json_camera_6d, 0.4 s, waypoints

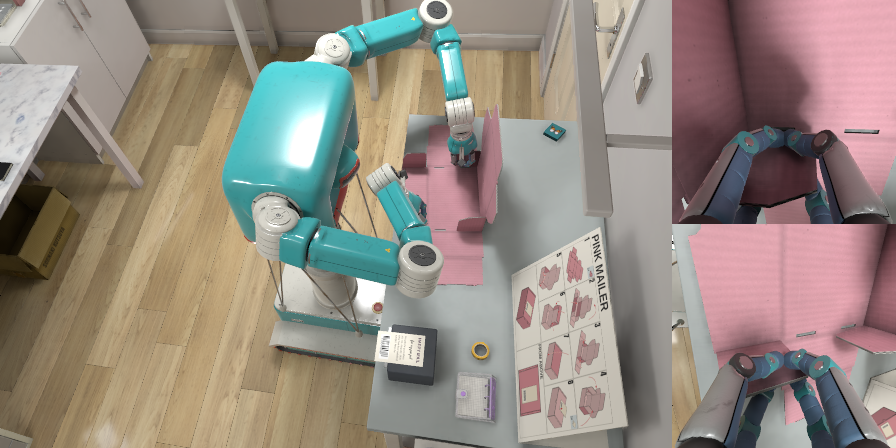R 230 -9 1510, 52 46 72, 55 46 -69, 7, tips 0 -9 124, 9 0 124, 0 11 124, -12 0 124. L 380 -185 1632, 24 53 81, -77 62 -17, 2, tips 0 7 123, 6 0 122, 0 -9 122, -8 0 122. Base. Camera 2160, -12 -52 -85
{"right": {"position": [0.230, -0.009, 1.510], "rotation": [0.648, -0.761, 0.013, 0.555, 0.461, -0.693], "gripper": 0.007, "thumb": [0.000, -0.009, 0.124], "index": [0.009, 0.000, 0.124], "middle": [0.000, 0.011, 0.124], "ring": [-0.012, 0.000, 0.124]}, "left": {"position": [0.380, -0.185, 1.632], "rotation": [0.595, 0.583, -0.554, -0.767, 0.617, -0.174], "gripper": 0.002, "thumb": [0.000, 0.007, 0.123], "index": [0.006, 0.000, 0.122], "middle": [0.000, -0.009, 0.122], "ring": [-0.008, 0.000, 0.122]}, "base": [0.000, 0.000, 0.000]}

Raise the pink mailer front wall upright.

{"right": {"position": [0.244, -0.011, 1.507], "rotation": [0.718, -0.683, 0.136, 0.620, 0.540, -0.569], "gripper": 0.000, "thumb": [0.000, 0.012, 0.110], "index": [-0.019, 0.000, 0.102], "middle": [0.000, -0.017, 0.103], "ring": [0.017, 0.000, 0.103]}, "left": {"position": [0.382, -0.182, 1.640], "rotation": [0.598, 0.590, -0.542, -0.770, 0.612, -0.183], "gripper": 0.000, "thumb": [0.000, -0.011, 0.110], "index": [-0.020, 0.000, 0.102], "middle": [0.000, 0.017, 0.103], "ring": [0.018, 0.000, 0.103]}, "base": [0.000, 0.000, 0.000]}
